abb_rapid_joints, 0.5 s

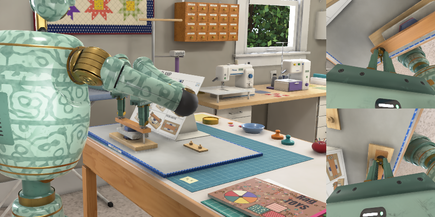R joints 60 48 -56 130 129 -140 -145, 363 -206 124, 1 0 -100, -100 -1 -1, 16. L joints 81 7 -78 89 -149 124 147, 444 -24 123, 0 0 -100, -93 -37 0, 16. Torso joints 355. Base. Camera -866 -1137 484, 81 55 -20, 57 -83 1
T_ROB_R: MoveAbsJ [60.0,48.3,-55.5,130.0,128.8,-139.8,-144.6], vmax, fine, tool0;
T_ROB_R: g_MoveTo 15.7;
T_ROB_L: MoveAbsJ [81.0,6.8,-77.7,89.0,-149.2,124.5,147.2], vmax, fine, tool0;
T_ROB_L: g_MoveTo 15.9;
Set_torso [355.2];
Set_base [0.0,0.0,0.0];

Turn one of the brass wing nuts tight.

T_ROB_R: MoveAbsJ [69.9,51.8,-67.0,130.0,123.3,-126.5,-88.3], vmax, fine, tool0;
T_ROB_R: g_MoveTo 0.1;
T_ROB_L: MoveAbsJ [89.6,7.8,-88.5,88.9,-132.9,110.7,92.7], vmax, fine, tool0;
T_ROB_L: g_MoveTo 0.0;
Set_base [0.1,-0.3,0.0];
